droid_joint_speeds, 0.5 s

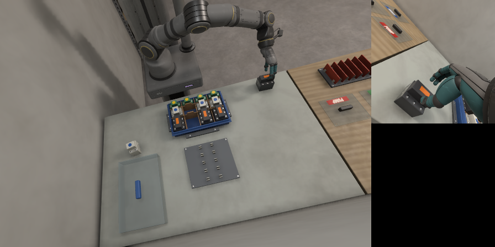R joints -54 53 44 81 98 -81 -58, 254 483 95, 14 -1 -99, 99 -6 14, 41, tips 13 12 104, 17 66 105, 3 66 106. Torso joints 536. Base. Camera 781 102 773, -48 -6 -87, 19 97 -17

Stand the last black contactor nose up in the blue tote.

[0.13, 0.00, 0.10, -0.02, 0.14, 0.09, -0.13, 0.49, 0.000, 0.000, 0.000, 0.000, 0.000, 0.000, 0.000, 0.000, 0.000, 0.000, 0.000, 0.000, 0.000]
